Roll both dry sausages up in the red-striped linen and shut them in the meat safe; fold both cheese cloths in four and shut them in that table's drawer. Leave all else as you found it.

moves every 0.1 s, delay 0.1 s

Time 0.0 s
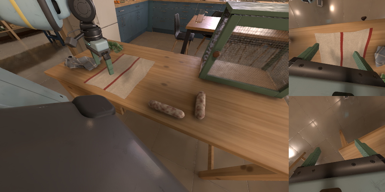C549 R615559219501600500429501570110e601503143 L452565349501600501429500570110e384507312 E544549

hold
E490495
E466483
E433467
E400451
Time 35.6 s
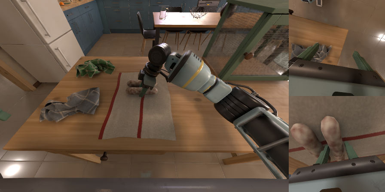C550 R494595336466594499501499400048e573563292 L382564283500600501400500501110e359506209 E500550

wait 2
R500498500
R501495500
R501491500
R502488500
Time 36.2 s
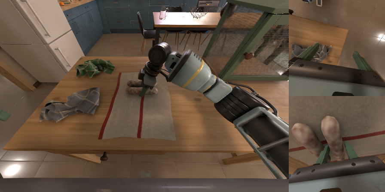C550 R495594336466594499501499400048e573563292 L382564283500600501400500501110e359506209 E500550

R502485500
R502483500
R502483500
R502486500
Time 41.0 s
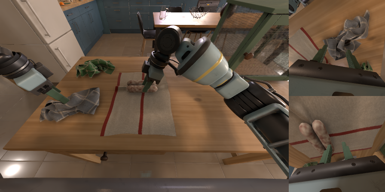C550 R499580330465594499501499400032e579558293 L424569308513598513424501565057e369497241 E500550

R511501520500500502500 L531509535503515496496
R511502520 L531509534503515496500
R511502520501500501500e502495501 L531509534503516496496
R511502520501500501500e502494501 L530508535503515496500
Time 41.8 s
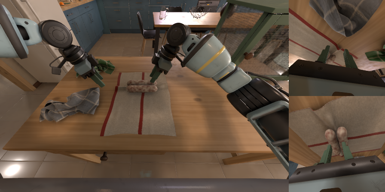C550 R509581347461592499501500400032e580555293 L451577337531595510460504592041e386505271 E500550

R511502519 L529508532503515497496e525530530
R508501514501500501500 L522506523502511497500e518525520
R504500508 L513503513501506498500e508525512
R502500505 L510503508501505499500e502536510
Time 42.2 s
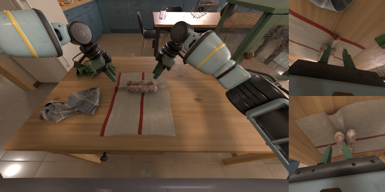C550 R513582354460591500501500400032e578553294 L462579348537593505478503598037e395518283 E500550

R502500505500500500500e499499500 L507503508e501542509
R503501505e499498500 Le500528504
R503501505 L499500502
R503499505500500501500
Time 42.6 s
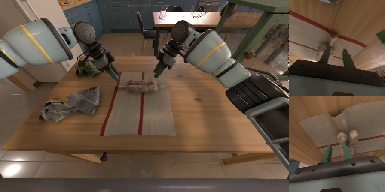C550 R514582356460591499501500400032e577553294 L464580351537593505482502598037e397532287 E500550

R503501505
hold
R500500501
hold
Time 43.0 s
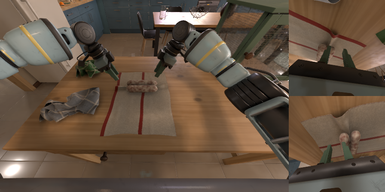C550 R515582358459591499501500400032e576552294 L464580351537593505482502598037e396532287 E500550

hold
B502500500
B511501501
B525503503
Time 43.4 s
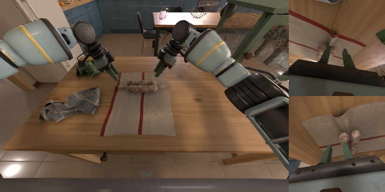C550 R515582358459591500501500400032e576552294 L464580351537593505482502598037e396532287 E500550

B535504504
B536504504
B526503502
hold
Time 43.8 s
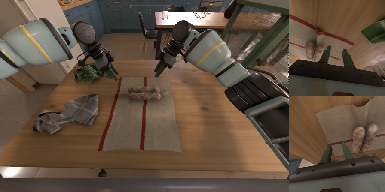C550 R515583358459591499501500400032e577552292 L464580351537593505482502598037e397532284 E500550

L501497496
hold
hold
hold
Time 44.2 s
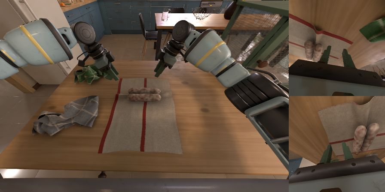C550 R515582358459591500501500400032e576552295 L464580351537593505482502598037e396532288 E500550

hold
hold
hold
hold
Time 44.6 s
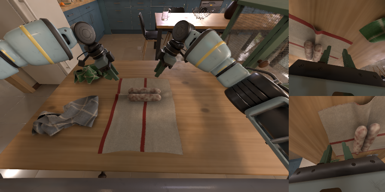C550 R515582358459591499501500400032e576552295 L464580351537593505482502598037e397532287 E500550

L498498499500500500496
L497494497
L494489495
L492485494501499500500
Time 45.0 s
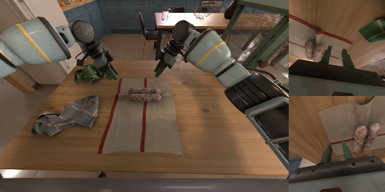C550 R515582358459591499501500400032e576552294 L463578350537593505482502598033e396532287 E500550

L489481492
L488479490501499500500
L488480491
L490484493500499501500
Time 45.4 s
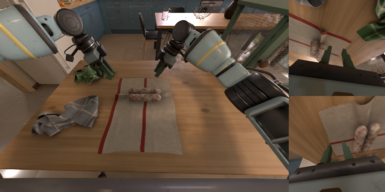C550 R515582358459591499501500400032e576552294 L458570347537592507480500598033e391528283 E500550

L494488495
L496492497
L498496499500500500500
hold
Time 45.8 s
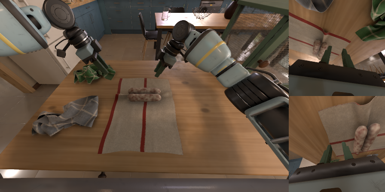C550 R515582358459591499501500400032e576552294 L456565345536593508479500598033e388525281 E500550

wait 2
L499500500
L498500500501500500500
L496499501502499500500
L493497501502498500500
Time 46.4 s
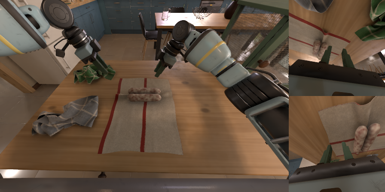C550 R515582358459591499501500400032e576552294 L455565345537593509479499598033e388525280 E500550

L491496502503498500500
L489495503504498500500e492493492
L487494503504497500500e491490490
L484492503505496500500e489487487
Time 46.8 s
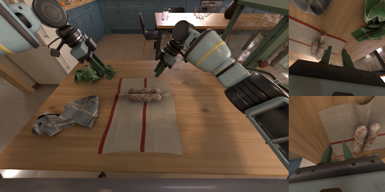C550 R515582358459591499501500400032e576552294 L451563346536592514476495597033e385523278 E500550

L482492503506496499500e487489485
L481492502506496499500e486489483
L479492502506495499500e486491483
L477490502507495498500e484492480
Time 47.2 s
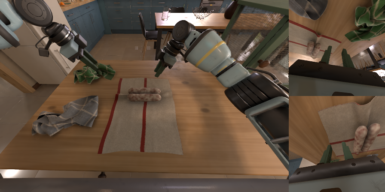C550 R515582358459591499501500400032e576552294 L443560347536590524470487594033e380519272 E500550

L475491500508495497500e483491477
L474491499508494497500e483491475
L474490497508494496500e483493474
L474491496508494495500e482496472
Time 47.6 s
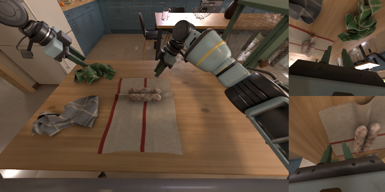C550 R515582358459591499501500400032e576552294 L432556347537585537461478589033e373515262 E500550

L475492495508494494500e482498470
L476493493509494493500e482502469
L478494492509494491500e482505467
L480495490509494489500e483508467
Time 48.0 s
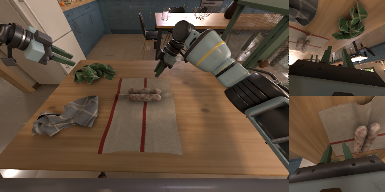C550 R515582358459591499501500400032e576552294 L422553344541575551451471582033e365514249 E500550

L484495489509494488500e484513468
L488496488509494487500e485518469
L492497488509495486500e486521469
L495497488510496485500e488524471
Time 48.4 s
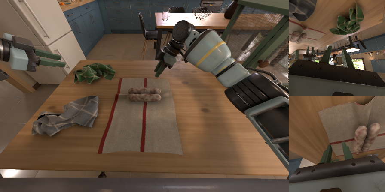C550 R515582358459591499501500400032e576552294 L415551339549559565438471573033e358520235 E500550

L498497489509497485500e490526474
L500498490509497486500e493531480
L501499491508497488500e495535483
L501500493507498490500e497535488
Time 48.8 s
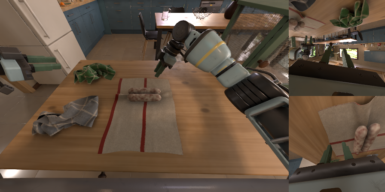C550 R515582358459591499501500400032e576552294 L414550335555538574429475566033e353531224 E500550

Re500501500 L500503496505499493500e499533492
L498506500504500497500e501532498
L498507504504500500500e503533503
L497512507502499503500e505532508
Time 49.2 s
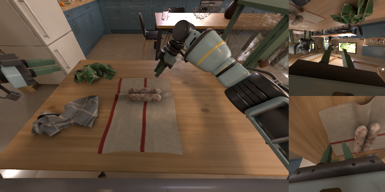C550 R515582358459591499501500400032e576552294 L414551334557528577426476563033e353545221 E500550

L498513510501499505500e507531513
L499514513500499507500e508528516
L502513515499499507500e509525519
L506512516499499508500e510522523
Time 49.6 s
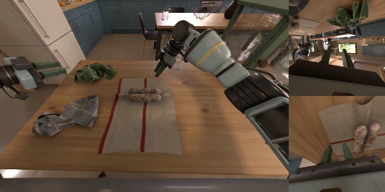C550 R515582358459591499501500400032e576552294 L413557339554531578427470562033e355559225 E500550

L509510518500500508500e512520526
L512508520500500508500e513517528
L514506521499500509500e515513531
L517505521498500509500
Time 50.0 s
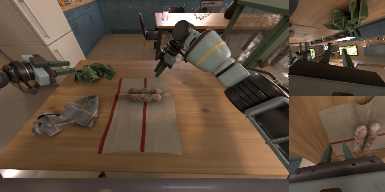C550 R515582358459591499501500400032e576552294 L418560347550538578431462562033e360568236 E500550

L519504522497500508500
L521507522495501508500
L523508521493503507500
L526509520491505506500
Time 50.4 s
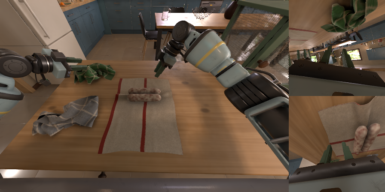C550 R515582358459591499501500400032e576552294 L426563356545548575437457565033e368572252 E500550

L530511517489506506500
L534513514487508506500
L536512510486510506500
L536510505486511506500
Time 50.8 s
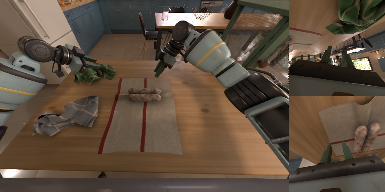C550 R515582358459591499501500400032e576552294 L439568363548564560449465578033e380570268 E500550

L534507501487512506500
L532505498488512505500
L530502495488512505500e526483523
L528500493489511505500e523481520
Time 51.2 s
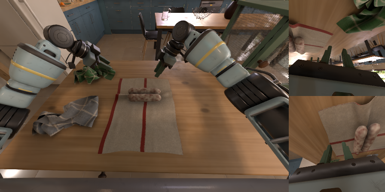C550 R515582358459591499501500400032e576552294 L454571364551578538466478592033e393565281 E500550

L525498493491511505500e522482517
L523497492492510505500
L520495492492509505500
L518495492493509505500
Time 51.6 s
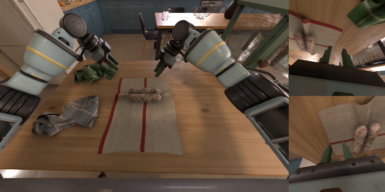C550 R515582358459591499501500400032e576552294 L465570360549585518483489598033e403557288 E500550

L515494493494508504500
L512495493495507503500e514487507
L510495494496505503500e510487505
L508496494497504503500
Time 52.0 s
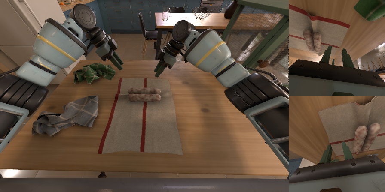C550 R515582358459591499501500400032e576552294 L471568357545589505495497600033e411551292 E500550

L507496496498504502500
L505497497498503501500
L503498498499502501500
hold
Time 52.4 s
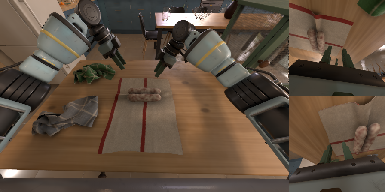C550 R515582358459591499501500400032e576552294 L474566355543590500500500600033e414548294 E500550

hold
hold
R502501500500500499500 L500504501500500501500
R503503501500500498500 L501508502500500503500
R506505501500500496500 L502515504500500505500
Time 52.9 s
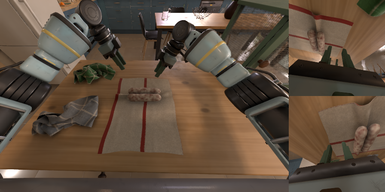C550 R516582358460592499501500400032e576552294 L474567356541591500500500600033e415548294 E500550

R508506501500500493503 L503520506500500506503
R510508502500501492500 L504527507500500508500
R511509502500501491500 L504530508500500510500
R511510502500501491500 L504529507500500509500
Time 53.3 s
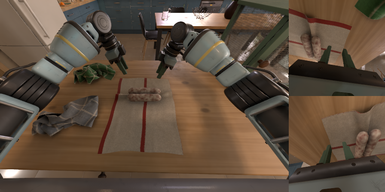C550 R519585358469595500501500400035e576551295 L475577358532595500500500600036e419549295 E500550

R509510502500500493500 L503526506500500508500
R507511501500500495500 L502523505500500506500
R505511501500500497500 L502520504
R502511501500500498500 L501516502500499501500
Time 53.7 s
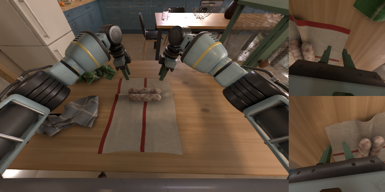C550 R523590359478598500500500400035e575551295 L476588361522598499500501600036e426551296 E500550

R500511501 L501514501
R500510500 L501511500501500501500
R500509500 L501510500
R500506500 L500507501500500500500
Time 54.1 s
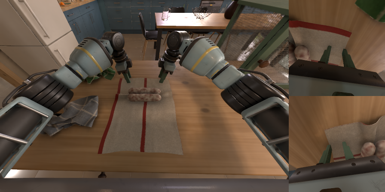C550 R523594359479598500500500400035e574553295 L477594361520598500500500600036e427553296 E500550

R500504500 L500505501
hold
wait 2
R500501500
R500502500
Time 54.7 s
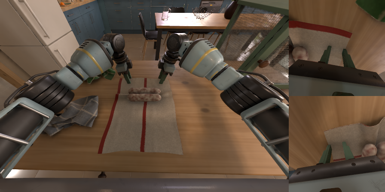C550 R523596359479598500500500400035e574554295 L477595361521598500500500600036e428554296 E500550

R500503501
hold
R500502500
hold
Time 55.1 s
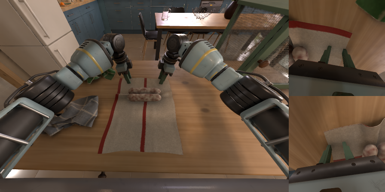C550 R523596359479598500500500400035e574554295 L477595361521598500500500600036e428554296 E500550

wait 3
R500502501
hold
R500503500
hold
hold
R500503499500500500496 L500503499500500500495
